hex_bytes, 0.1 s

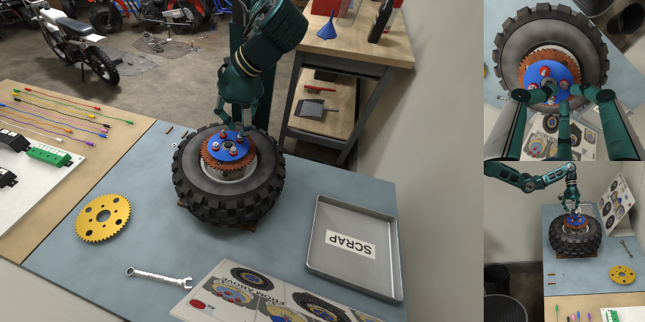R 0 369 418, 0 100 0, 98 0 -22, 23, tips 0 -20 152, 17 10 152, -17 10 152. Base. Camera 615, 1 77 64, 100 -1 0

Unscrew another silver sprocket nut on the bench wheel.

80780885E8008047EAD83800800800800800800800800800800800800
